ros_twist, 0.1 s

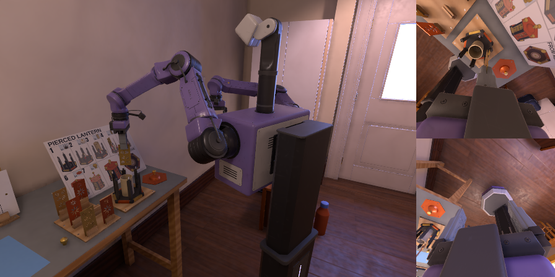R 488 -160 267, 0 0 -100, -48 -88 0, 94. L 522 348 236, 0 1 -100, 85 -53 -1, 1. Base. Camera -436 672 607, 72 -61 -33, -64 -77 1

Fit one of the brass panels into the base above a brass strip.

right_twist: {linear: {x: 0.000, y: 0.000, z: 0.000}, angular: {x: 0.00, y: 0.00, z: 0.00}}
right_gripper: {position: 0.094}
left_twist: {linear: {x: 0.005, y: -0.020, z: -0.071}, angular: {x: 0.01, y: -0.01, z: -0.27}}
left_gripper: {position: 0.000}
cmd_vel: {linear: {x: 0.000, y: 0.000}, angular: {z: 0.00}}
